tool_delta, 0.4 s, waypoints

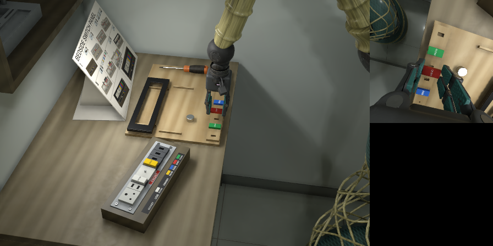R 113 1010 1253, -1 100 0, -98 -1 18, 41. Base. Camera 1868, 0 65 76, 100 0 0

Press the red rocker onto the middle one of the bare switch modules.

R556531470501500499490 B500500500
